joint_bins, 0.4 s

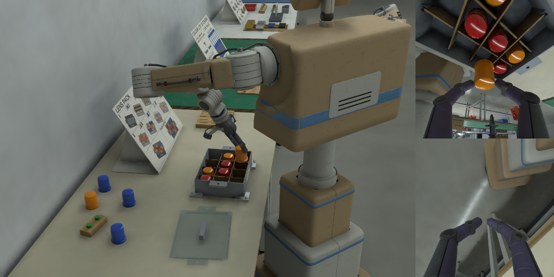R joints 90 54 -122 129 -63 -20 82, 249 -322 96, 0 1 -100, 21 98 1, 8, tips 0 -13 146, 0 12 146. L joints 77 46 -105 126 -48 -11 -24, 255 140 125, -6 -47 -88, 100 -8 -2, 37, tips 0 27 146, 0 -27 146. Torso joints 594. Base. Camera -983 955 933, 78 -43 -46, -50 -86 -4

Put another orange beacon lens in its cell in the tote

128 128 128 128 128 128 128 17 128 128 128 128 128 128 121 128 126 121 133 126 117 68 128 128 128 128 128 128 128 128 128 128
